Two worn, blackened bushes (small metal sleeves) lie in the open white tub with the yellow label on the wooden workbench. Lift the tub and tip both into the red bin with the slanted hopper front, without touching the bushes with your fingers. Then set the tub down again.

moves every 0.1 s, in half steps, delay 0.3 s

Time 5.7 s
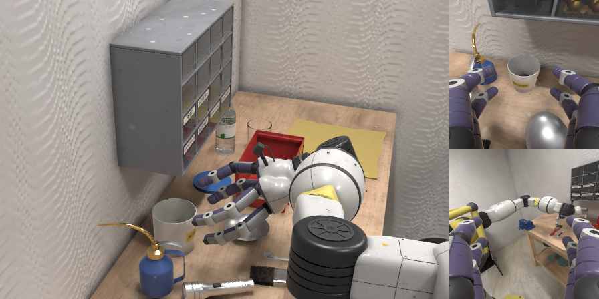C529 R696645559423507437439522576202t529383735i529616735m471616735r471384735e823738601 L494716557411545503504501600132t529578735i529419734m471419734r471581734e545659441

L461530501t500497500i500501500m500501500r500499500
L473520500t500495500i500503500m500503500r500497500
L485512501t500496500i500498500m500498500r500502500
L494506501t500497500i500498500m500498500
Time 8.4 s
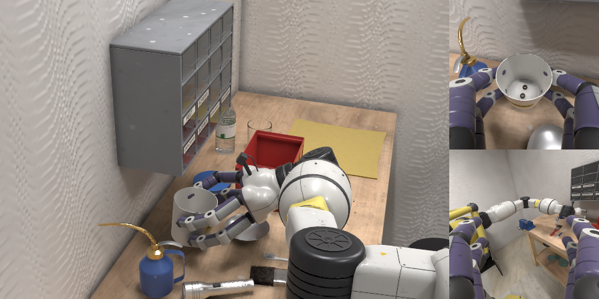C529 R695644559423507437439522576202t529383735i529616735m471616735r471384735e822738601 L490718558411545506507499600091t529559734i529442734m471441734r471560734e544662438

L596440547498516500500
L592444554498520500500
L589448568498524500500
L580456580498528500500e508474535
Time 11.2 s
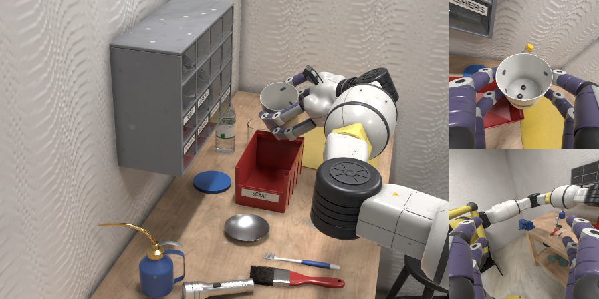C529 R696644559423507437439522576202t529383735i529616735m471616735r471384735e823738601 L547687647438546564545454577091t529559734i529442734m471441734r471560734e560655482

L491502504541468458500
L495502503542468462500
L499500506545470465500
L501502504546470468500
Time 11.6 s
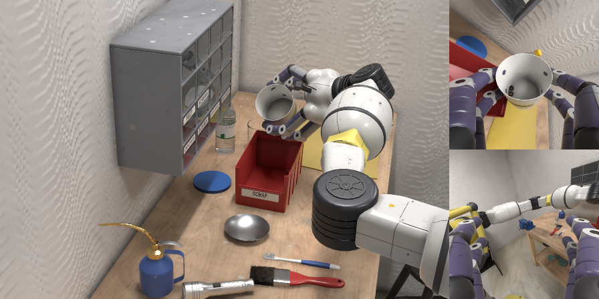C529 R695644559423507437439522576202t529383735i529616735m471616735r471384735e823738601 L544687647439549563506424565091t529559734i529442734m471441734r471560734e560662483

L498504500546472470500
L496504493543476475500
L493502488537480480500
L491500486533484483500
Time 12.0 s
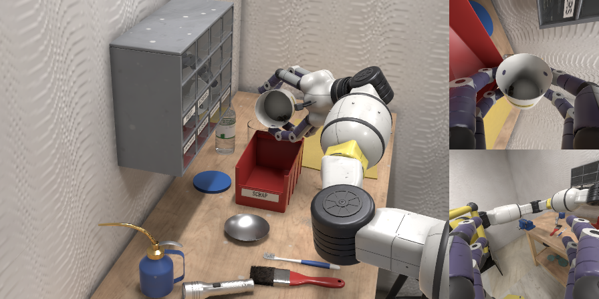C529 R695644559423507437439522576202t529383735i529616735m471616735r471384735e823738601 L544687648438545564469411533091t529559734i529442734m471441734r471560734e561671484

L493502486528488486500e493526478
L493502486525490487500e488500479
L495500487525490489500e483476476
L497500485523490489500e481454477
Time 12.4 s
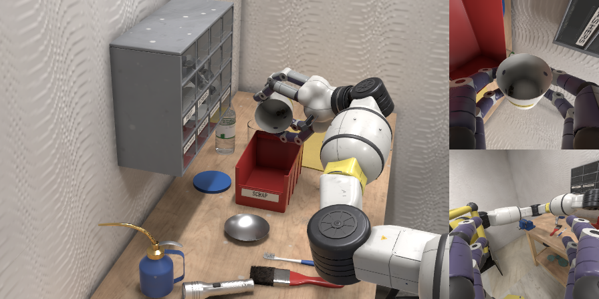C529 R695644559423507437439522576202t529383735i529616735m471616735r471384735e823738601 L542687645436539566451413503091t529559734i529442734m471441734r471560734e561681481

L495502485524490487500e481442477
L495500485524492485500e482430479
L497502485522494485500e483420476
L498502483522494485500e488412483
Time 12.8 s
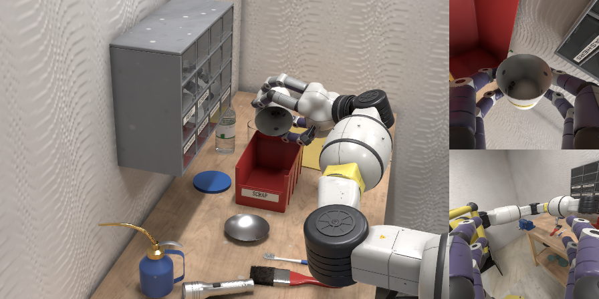C529 R696644559423507437439522576202t529383735i529616735m471616735r471384735e823738601 L541687642433530568443421479091t529559734i529442734m471441734r471559734e557674475

L498500483522494485500e493402484
L498502483520494484500e500394490
L497502485518494484500e509394498
L498496489513496487500e513410505
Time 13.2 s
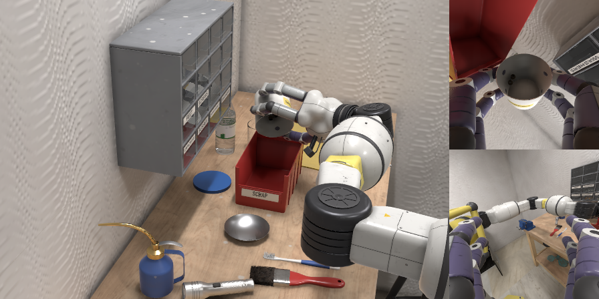C529 R695644559423507437439522576202t529383735i529616735m471616735r471384735e823738600 L541687639432524569438431463091t529559734i529442734m471441734r471560734e554662472

L500500492506498491500e511440505
Le507466504
hold
L500498500
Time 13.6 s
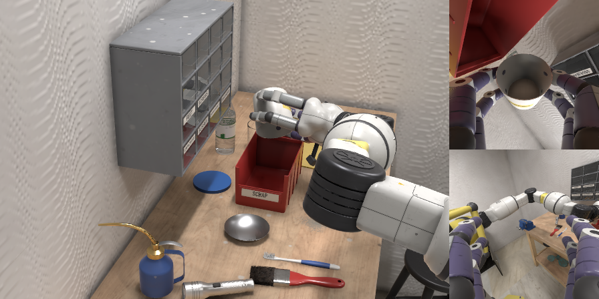C529 R696644559423507437439522576202t529383735i529616735m471616735r471384735e823738601 L540687637432519571434443452091t529559734i529442734m471441734r471560734e555643471

L500500500499498498500
hold
hold
L501500494493502504500
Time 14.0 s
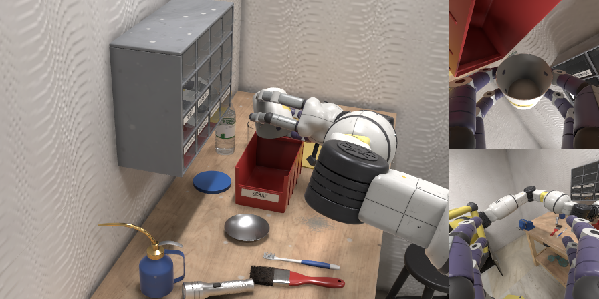C529 R695644559423507437439522576202t529383735i529616735m471616735r471384735e823738601 L540687636432521570433444451091t529559734i529442734m471441734r471560734e556639471

L502498484486504509500
L503496470474506516500e499464479
L504494458462508524500e502450476
L504494448452512530500e503438468
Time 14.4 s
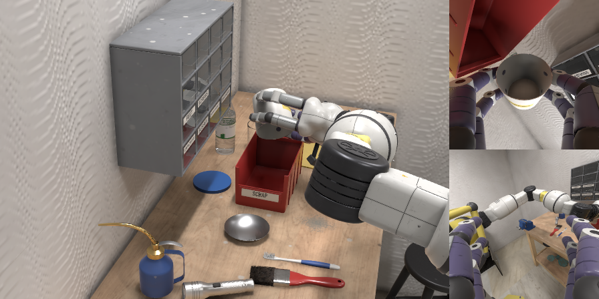C529 R695644559423507437439522576202t529383735i529616735m471616735r471384735e823738601 L540687635432522570434441454091t529559734i529442734m471441734r471560734e556638471

L502496439445512532500e506434466
L501496433441512534500e510430467
L501496433439510533500
L499498432439510531500e504462472
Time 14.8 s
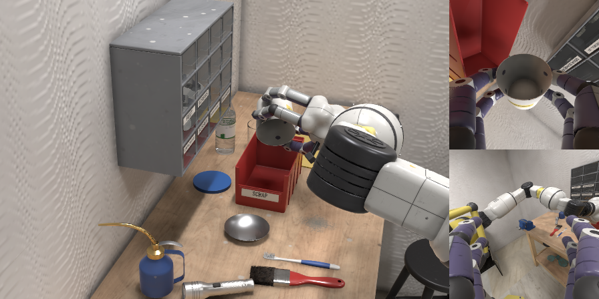C529 R695644559423507437439522576202t529383735i529616735m471616735r471384735e823738601 L541687624432529568449416484091t529559734i529442734m471441734r471560734e556626463

L498500430440510529500e500474471
L491504424440508529500e497486470
L489502422438508529500e494498474
L484510418436508526500e493500476
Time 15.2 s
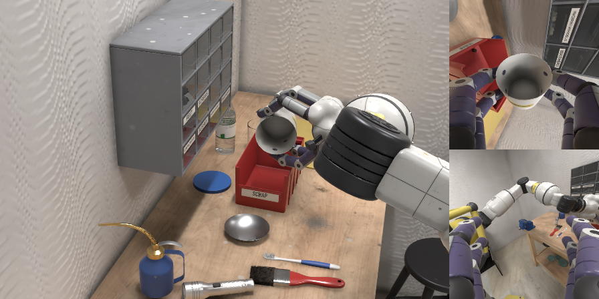C529 R696644559423507437439522576202t529383735i529616735m471616735r471384735e823738601 L541687611430538561470407523091t529559734i529442734m471441734r471560734e557617457

L476512418437508524500e495500478
L468518417437506524500e494502482
L458524414435504522500e491512484
L444532415434504518500e489520485
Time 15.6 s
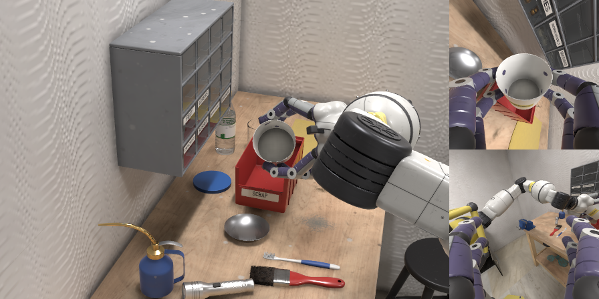C529 R695644559423507437439522576202t529383735i529616735m471616735r471384735e823738601 L538689593426546548494423564091t529559734i529442734m471441734r471559734e555616450

L431540418435502514500e485536486
L420546428442502511500e487532493
L412554437449500509500e487538495
L409554450461496507500e487544501
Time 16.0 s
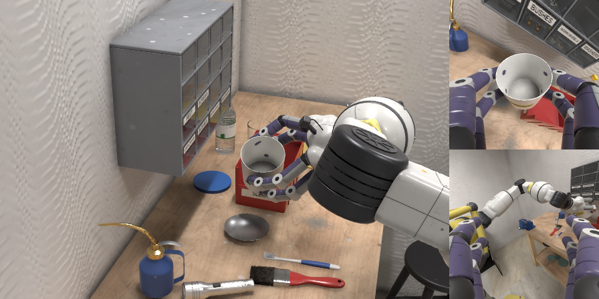C529 R696644559423507437439522576202t529383735i529616735m471616735r471384735e823738601 L528694574420552530509461592091t529559734i529442734m471441734r471559734e553618444

L407560460472494504500
L406562472485490503500
L404564480495490503500
L414562490501494502500
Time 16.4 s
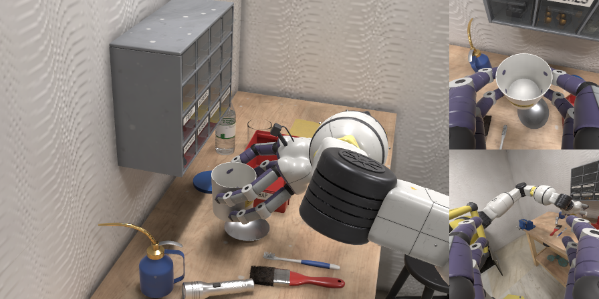C529 R695644559423507437439522577202t529383735i529616735m471616735r471384735e823738601 L509706561418555512511496599091t529559734i529442734m471441734r471560734e550627442

L424556493e487552493
L437546498e488548489
L453538499
L467528503
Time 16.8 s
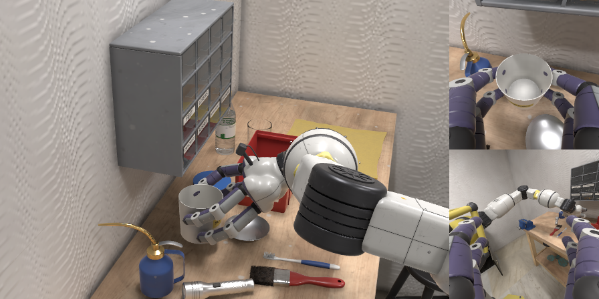C529 R695644559423507437439522576202t529383735i529616735m471616735r471384735e823738601 L489719558417555503505501600091t529559734i529442734m471441734r471560734e548634443

L479518503
L487512501
L493506503
L498502501
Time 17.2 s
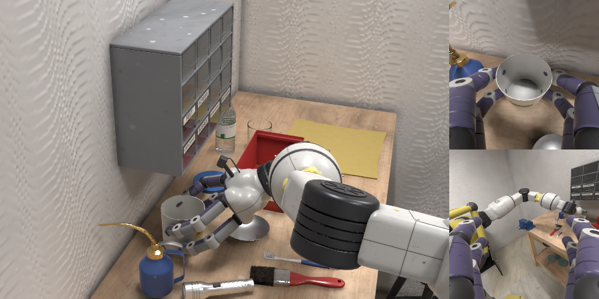C529 R695644559423507437439522576202t529383735i529616735m471616735r471384735e823738601 L480726558417555504505501600091t529559734i529442734m471441734r471560734e547641443

hold
hold
L500502500
L500504500
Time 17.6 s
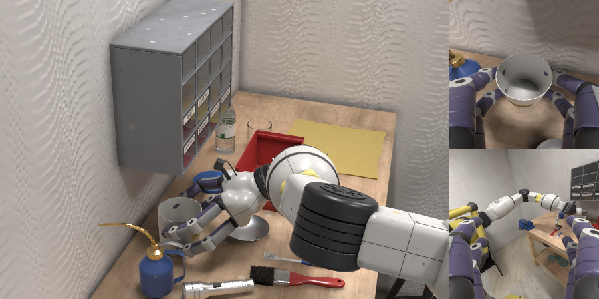C529 R695644559423507437439522576202t529383735i529616735m471616735r471384735e823738601 L478728558416555505505500600091t529559734i529442734m471441734r471560734e546642443

L500506500
L500508500
L500508500
L500500500
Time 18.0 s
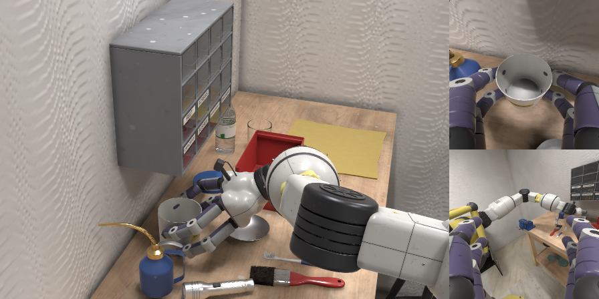C529 R695644559423507437439522576202t529383735i529616735m471616735r471384735e823738601 L478728558416555505506500600091t529559734i529442734m471441734r471560734e546642443

hold
hold
hold
hold
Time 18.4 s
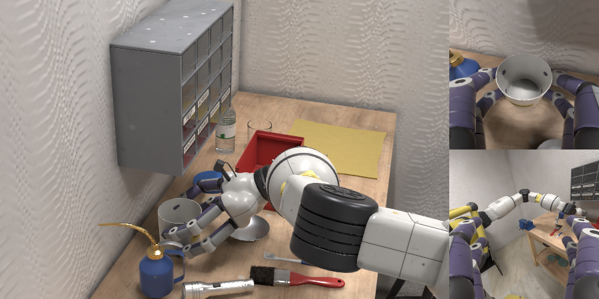C529 R695644559423507437439522576202t529383735i529616735m471616735r471384735e823738601 L478729558416555505506500600091t530559734i529442734m471441734r471559734e546643443

hold
Lt500494500i500510499m500513499r500487499
Lt500498500i500504500m500505500r500495500
Lt500501500i500499500m500499500r500501500
Lt500503500i500497500m500497500r500503500
Lt500505500i500495500m500495500r500505500
Lt500512500i500486500m500488500r500512500
Lt500510500i500489500m500490500r500510500
Lt500506500m500494500r500506500
hold
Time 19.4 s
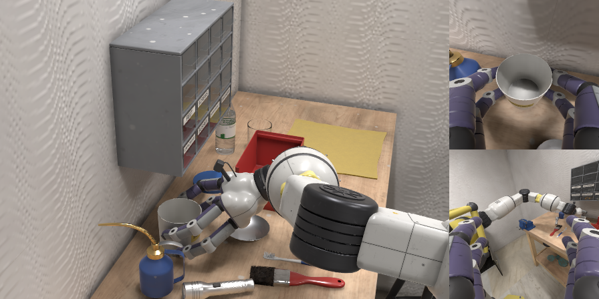C529 R695644559423507437439522576202t529383735i529616735m471616735r471384735e823738601 L478729558416555505506500600097t530562734i529439734m471437734r471563734e546643443

hold
Lt500504500i500495500m500495500r500504500
L506494499500498500500t500512500i500488500m500488500r500512500
L516486500
L533474499
L546464498
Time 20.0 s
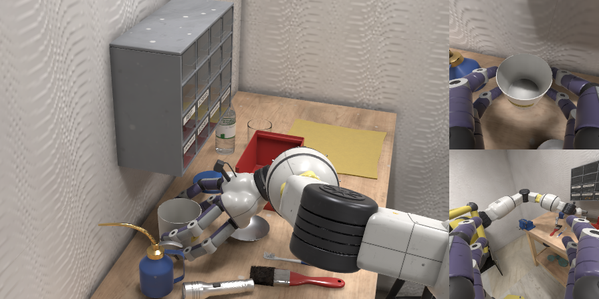C529 R695644559423507437439522576202t529383735i529616735m471616735r471384735e823738601 L478729558416555505506500600119t530573734i529427734m471427734r471572734e546643443

L562452498
L574440499498498500500
L582430499e507464504
L582428499e510460511
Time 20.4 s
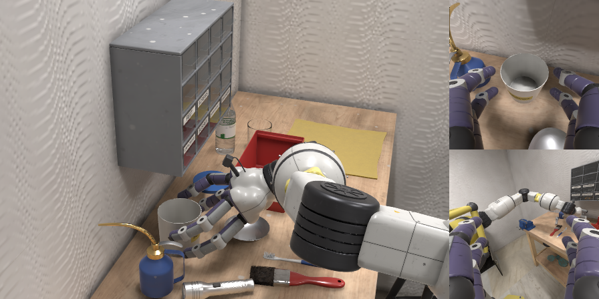C529 R695644559423507437439522576202t529383735i529616735m471616735r471384735e823738601 L485724558416554505505499600141t530583734i529417734m471417734r471583734e546641442

L575434497e511464515
L562442498
L545458500
L529472500
